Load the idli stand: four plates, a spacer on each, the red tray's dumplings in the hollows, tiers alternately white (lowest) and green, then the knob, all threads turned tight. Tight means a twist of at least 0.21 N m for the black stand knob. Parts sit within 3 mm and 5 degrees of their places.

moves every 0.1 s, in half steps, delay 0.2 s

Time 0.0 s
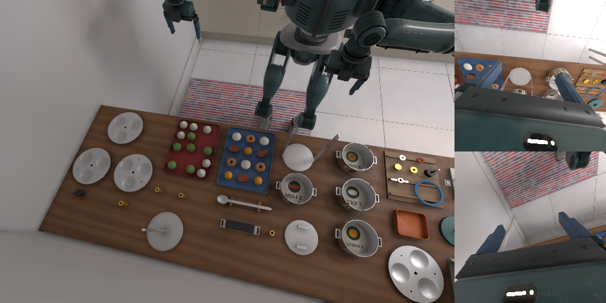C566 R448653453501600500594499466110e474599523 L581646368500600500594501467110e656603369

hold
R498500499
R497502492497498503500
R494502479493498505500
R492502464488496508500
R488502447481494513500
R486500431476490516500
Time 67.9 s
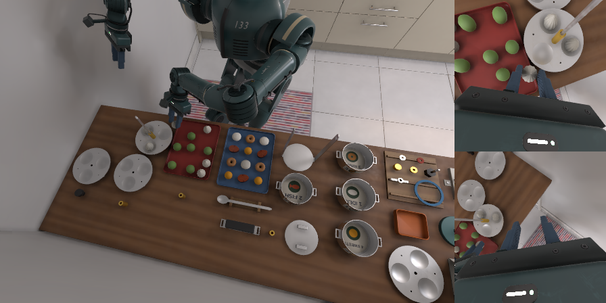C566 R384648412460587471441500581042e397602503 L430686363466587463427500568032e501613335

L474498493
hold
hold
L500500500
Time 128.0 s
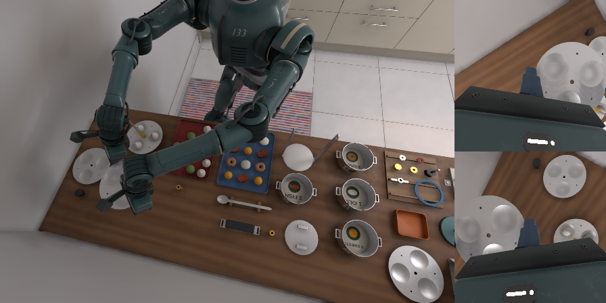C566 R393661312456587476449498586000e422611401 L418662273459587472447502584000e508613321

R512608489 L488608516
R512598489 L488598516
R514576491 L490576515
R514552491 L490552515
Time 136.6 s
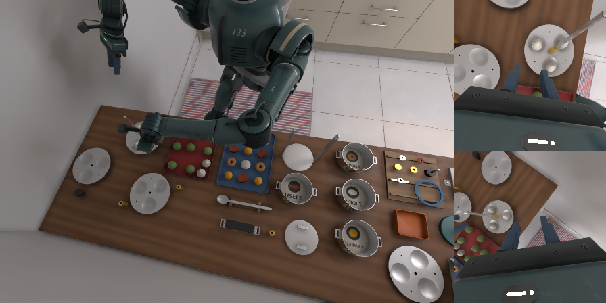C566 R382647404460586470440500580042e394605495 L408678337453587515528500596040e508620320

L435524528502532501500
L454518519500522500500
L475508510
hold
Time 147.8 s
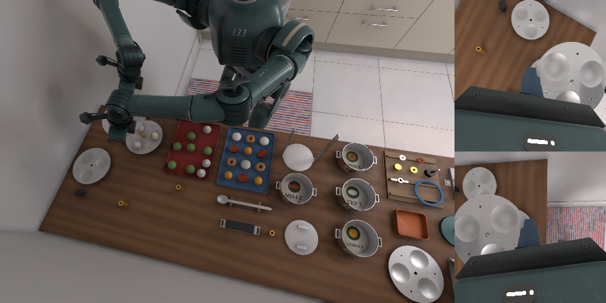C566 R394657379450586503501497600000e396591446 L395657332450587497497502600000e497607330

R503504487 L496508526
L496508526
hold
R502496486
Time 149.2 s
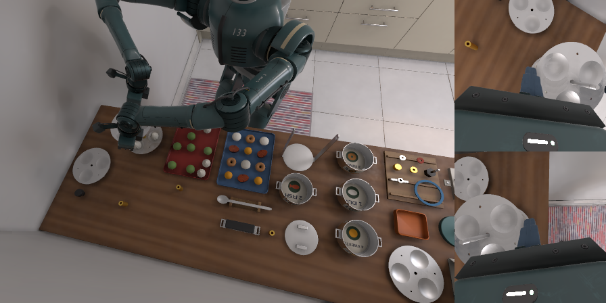C566 R394673380450587503501497600000e394598443 L395672333450586497498502600000e496614329

R502542486 L496548523
R502530486 L496536523
R501514493 L497520516
R502502501 L498508509
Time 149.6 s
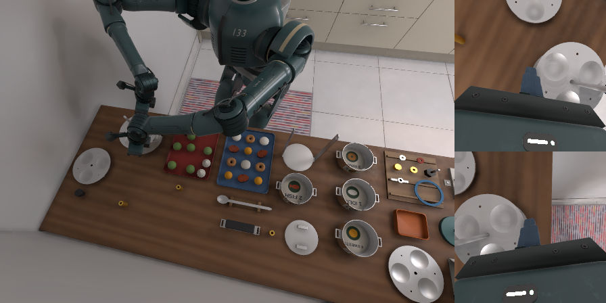C566 R394687380450587503500497600000e393605439 L395686333450587497498502600000e495621329

R499496510 L498502499
R501496517 L499498489
R503482521 L504484480
R510466519 L511464478
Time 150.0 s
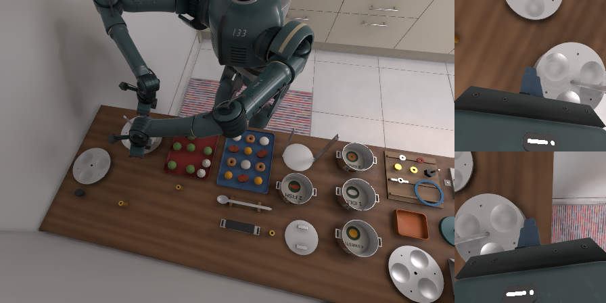C566 R394689380450587500499499600000e392606440 L394689333450587499499501600000e495623329

R525444514500498500500 L527440481
R538432502499492502536e513458506 L546428481500496500500
R546450463499480504500 L568432477500486500500
R548480425499466507500 L585448473500478500500
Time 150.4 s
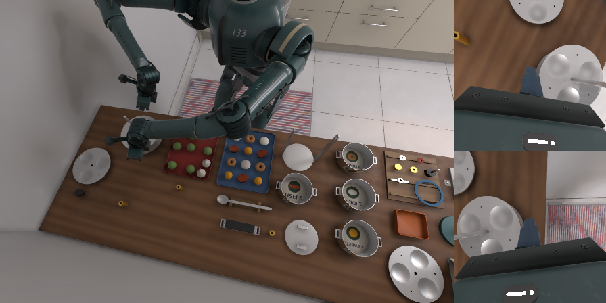C566 R396682384450587499499500600000e392602445 L397682329450587500499500600000e498620327

R546504402501458508500 L594464471501472498500
R543512399498456509500 L599468472501468498500
R540516400498458509500e532510433 L602470472501466498500e585454482
R542516398496456507500e534512437 L601470469500466500500e586458487
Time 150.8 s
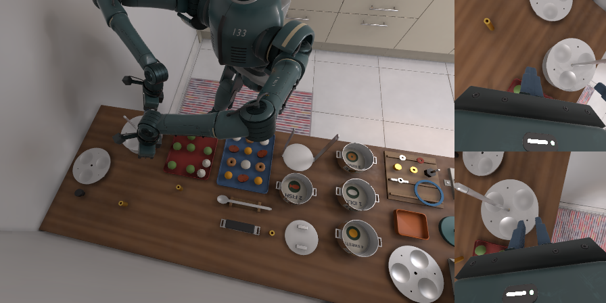C566 R406676371448584488477500597026e397598435 L414670323450586493485500599000e514608319

R542516398495456509500e532514445 L600472471498468499500
R544516398493456508500 L603472471500468497500
R544514398493456508500 L603470471501466498500
R544514398492456506500 L603470471500466500500
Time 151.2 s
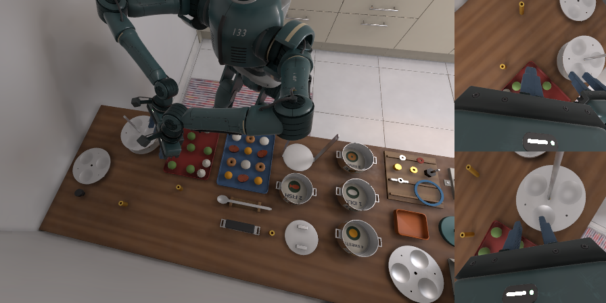C566 R415680350449581470448499585036e403601421 L435663317453586481462500592000e533600315

R543516399492456506500 L602470472500466500500
R543516399493456505500e533528460 L601470469501466498500e586494511
R544514398493456505500e534530461 L603470471500466497500
R546514399490456505500e536534462 L603470471500468497500
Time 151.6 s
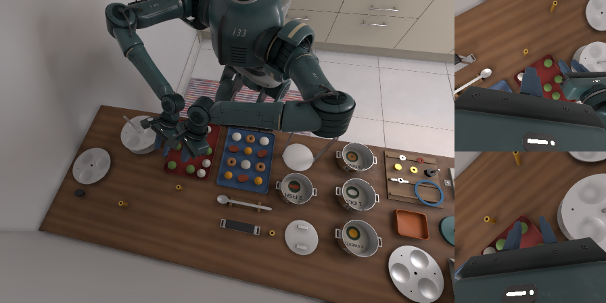C566 R424683328458577452424500565036e410607412 L456657311459586470441499581000e552598315

R543514405489458504500 L599472472501468498500
R538514414492462503500 L592476474501470498500
R530510433493470502500 L571480480498476499500
R520506453494480500500 L547486486498484499500
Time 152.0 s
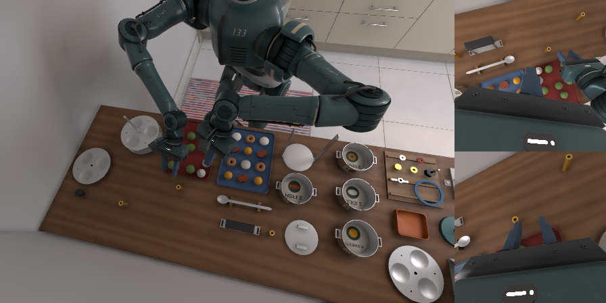C566 R434686307474573437408500538036e417614403 L477650305467587462424499565000e570599318

R507504477497490500500 L522492493
hold
hold
hold
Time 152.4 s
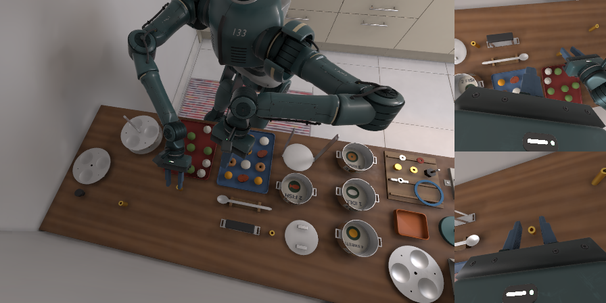C566 R439688297483571431403500523036e422620399 L488647302472586458416499555000e579602321

hold
R502514501
R503530500
R503548500
R501554498
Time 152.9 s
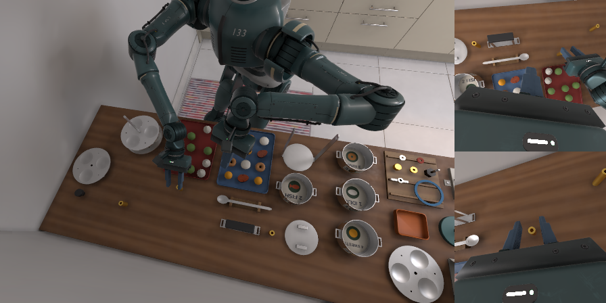C566 R439689297484571431403500523036e422621399 L488647302472586458416500555000e578602321

R503548500
R502534501
R499518502
hold
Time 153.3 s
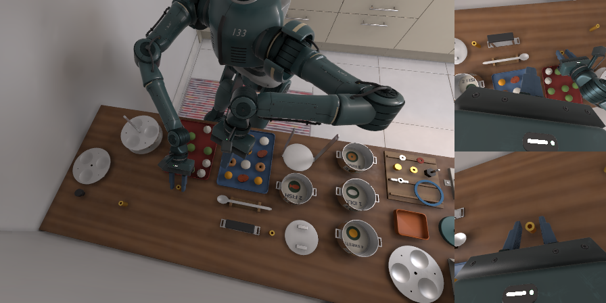C566 R440699297484571431403500523036e424628398 L488647302472587458416500555000e578602321

hold
R500498500500500500476
hold
hold
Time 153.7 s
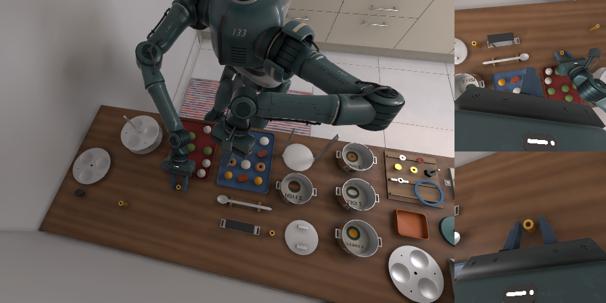C566 R440701297484571431403500523036e424629398 L488647302472587458416500555000e578602321

hold
hold
hold
R500498500500500500494
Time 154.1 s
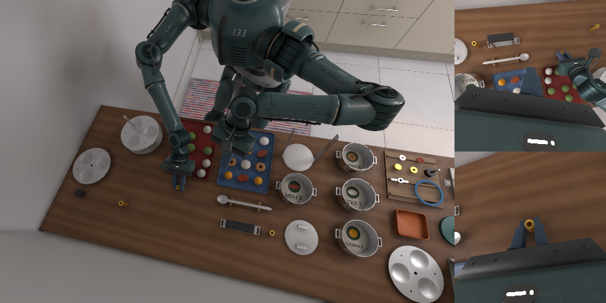C566 R440701297484571431403500523016e424629398 L488647302472587458416500555000e578602321

R500480500
R502458501
R504432514
R506422532
R510430562
